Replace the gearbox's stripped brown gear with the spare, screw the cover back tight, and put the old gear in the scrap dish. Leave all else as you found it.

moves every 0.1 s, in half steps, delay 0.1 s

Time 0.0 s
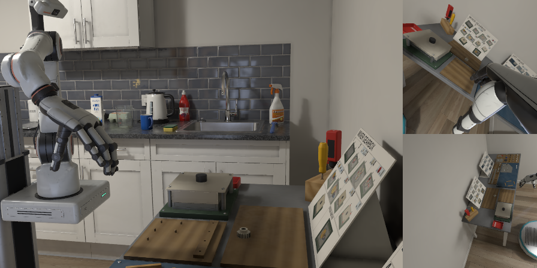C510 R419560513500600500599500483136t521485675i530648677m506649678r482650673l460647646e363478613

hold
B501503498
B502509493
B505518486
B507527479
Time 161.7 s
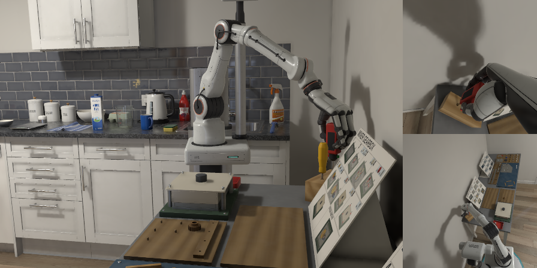C510 R615565606500600500572500431036t522538676i529594678m505596678r482589673l460624656e526463699

R470406499
R440430495
R410464494
R392490492502498500500
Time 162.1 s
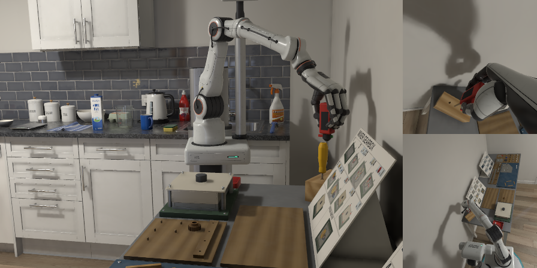C510 R606548605500600500572500431036t522538676i529594678m505596678r482589673l462622656e520460705

R388494490
R388496492
R388496492
R388496492502498502500
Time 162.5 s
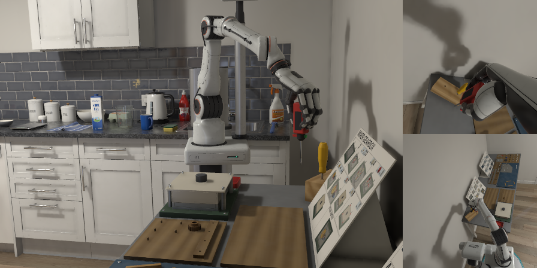C510 R583548603500600500573500431036t522538676i529594678m505596678r482589673l462622656e512458712

R388496492
R386496489
R388496492
R388496492
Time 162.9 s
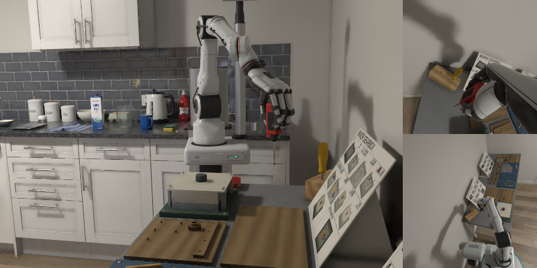C510 R559547600500600500573500432036t522538676i529594678m505596678r482589673l462622656e507457716

R388496492502498502500
R388496490
R392496490
R408500492
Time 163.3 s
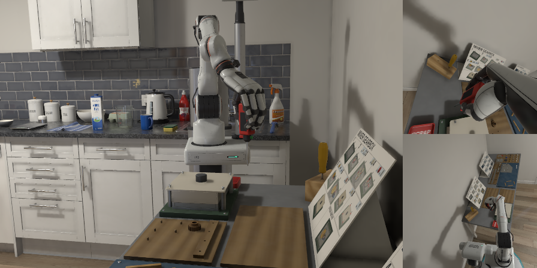C510 R535547598500600501574500433036t522538676i529594678m505596678r482589673l462622656e504457717

R434504495
R462504498
R484500500
hold
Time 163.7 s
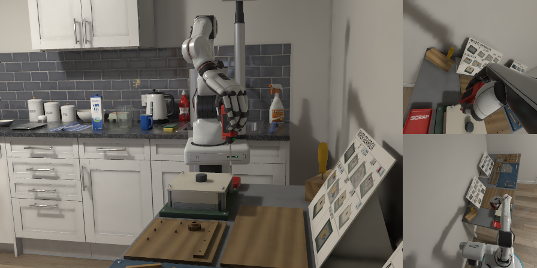C510 R523548597500600501574501433036t522538676i529594678m505596678r482589673l462622656e503457714

hold
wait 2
R500498502
Rt503537487m501487495
hold
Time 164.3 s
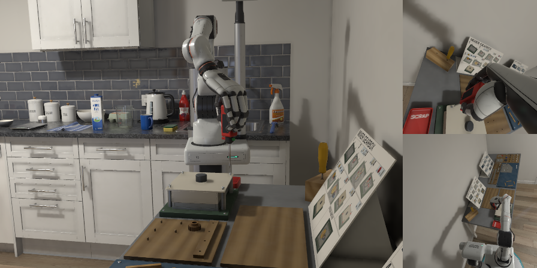C510 R523548596499600502574502433036t522538676i529594678m505596678r482589673l462622656e503457714

hold
hold
hold
R500496502
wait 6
R499496506
R501498508
